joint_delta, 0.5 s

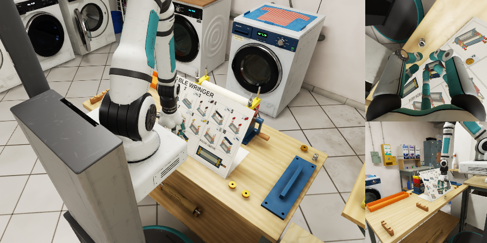R joints -26 33 141 -1 6 39, 334 131 89, 0 0 -100, 98 -21 0, 36, tips 0 -26 147, 25 -8 146, 15 21 146, -15 21 146, -25 -8 146. Torso joints 817. Base. Camera -221 -429 879, 56 50 -67, 66 -75 -1

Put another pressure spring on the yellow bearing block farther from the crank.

R448555506577439569501t500500499i500500500m500500500r500500500l500500500 B500500500
